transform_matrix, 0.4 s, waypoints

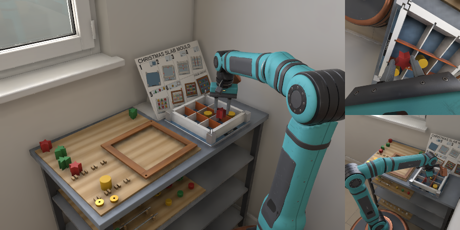R 347 -403 97, 0 0 -100, 98 22 0, 39. Camera 114 743 753, 32 -80 -51, -93 -38 1
matrix: -0.220 0.976 -0.005 0.347 0.976 0.220 0.003 -0.403 0.004 -0.004 -1.000 0.097; gripper: 0.039

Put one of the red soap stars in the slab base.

matrix: -0.216 0.976 -0.009 0.345 0.976 0.216 -0.002 -0.406 -0.001 -0.009 -1.000 0.095; gripper: 0.029
